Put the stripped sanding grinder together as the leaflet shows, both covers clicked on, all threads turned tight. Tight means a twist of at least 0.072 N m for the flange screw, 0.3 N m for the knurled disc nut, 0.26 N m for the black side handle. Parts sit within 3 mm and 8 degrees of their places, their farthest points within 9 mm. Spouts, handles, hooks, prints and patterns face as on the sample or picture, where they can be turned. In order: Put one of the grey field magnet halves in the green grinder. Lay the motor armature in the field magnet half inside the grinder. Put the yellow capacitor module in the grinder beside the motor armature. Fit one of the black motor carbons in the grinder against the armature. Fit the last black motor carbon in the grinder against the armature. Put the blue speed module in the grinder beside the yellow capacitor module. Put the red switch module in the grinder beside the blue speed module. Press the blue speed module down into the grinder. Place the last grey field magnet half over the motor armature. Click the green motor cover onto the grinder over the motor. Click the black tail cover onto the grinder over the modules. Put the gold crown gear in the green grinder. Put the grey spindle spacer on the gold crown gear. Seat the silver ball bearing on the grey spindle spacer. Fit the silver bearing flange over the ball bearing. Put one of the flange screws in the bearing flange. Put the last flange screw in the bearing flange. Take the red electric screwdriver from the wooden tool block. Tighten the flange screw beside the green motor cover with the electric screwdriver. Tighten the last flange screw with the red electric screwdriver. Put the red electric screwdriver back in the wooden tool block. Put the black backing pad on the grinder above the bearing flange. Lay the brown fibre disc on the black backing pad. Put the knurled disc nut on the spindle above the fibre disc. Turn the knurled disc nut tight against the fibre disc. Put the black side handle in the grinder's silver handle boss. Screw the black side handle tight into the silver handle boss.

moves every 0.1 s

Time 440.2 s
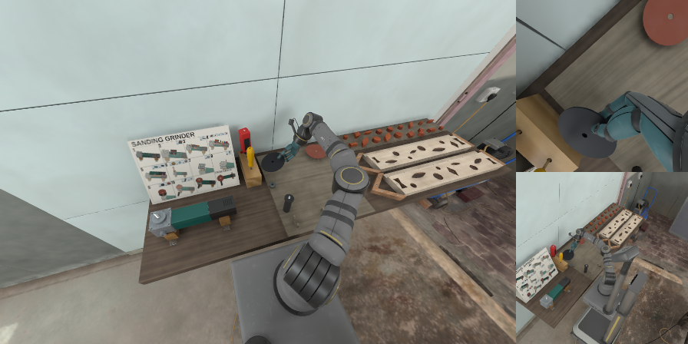C549 R527645395416546472543589516000t513535604i518545606m502546605e568602323

R498460447498489504500
R492474436498488505500e537487462
R482486431498488505500
R474492430498488505500
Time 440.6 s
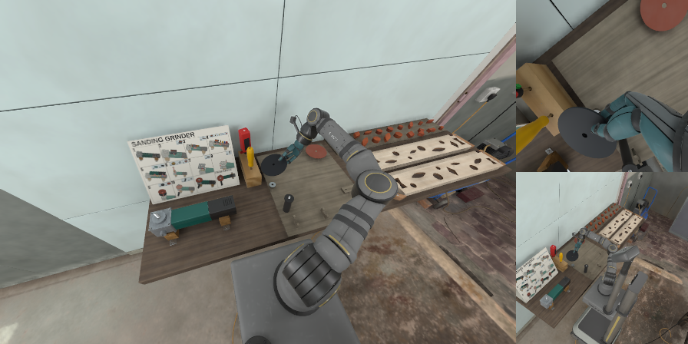C549 R526634378417542462538591519000t513535604i518545606m502546605e578596313

R465495433498488505500
R458497436498488505500
R451497440498489505500
R446497443497490504500t502526487i499481490
